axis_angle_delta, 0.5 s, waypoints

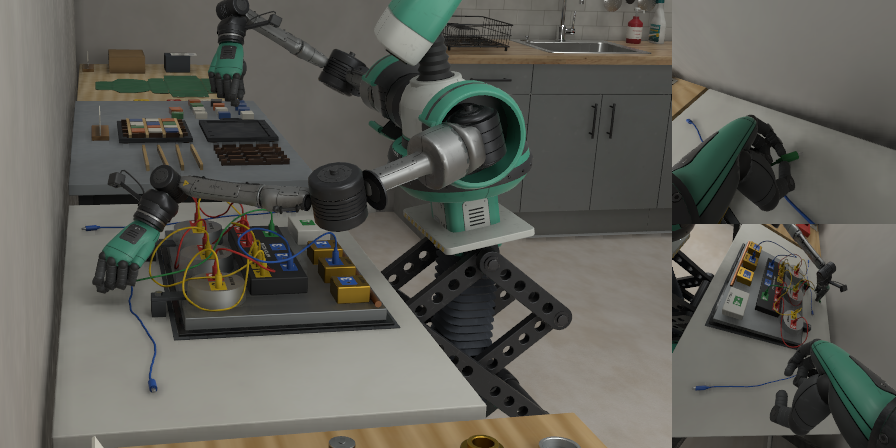R 404 -373 262, -14 -15 -98, 36 92 -19, 11, tips 17 28 106, 17 66 107, 6 44 74, -10 40 66, -21 39 60. L 715 149 18, 20 -14 -97, -61 -79 -1, 1, tips 17 -35 106, 18 -57 108, 7 -44 64, -9 -41 58, -21 -41 52. Base. Camera 763 1915 680, -24 -93 -29, -97 24 4

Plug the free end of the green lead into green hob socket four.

right position: 0.0 0.0 0.0; gripper: 1.1; thumb: -0.1 0.0 0.0; index: 0.0 0.0 0.0; middle: 0.0 0.0 0.0; ring: 0.0 0.0 0.0; little: 0.1 0.0 -0.1
left position: -0.9 0.6 9.4; rotation: 0.37 0.38 -0.85 11.5; gripper: 0.0; thumb: 0.1 -0.4 -0.2; index: 0.0 0.4 -0.2; middle: 0.0 0.0 0.0; ring: -0.1 -0.1 -0.1; little: 0.0 0.0 0.0
base: 0.0 0.0 0.0
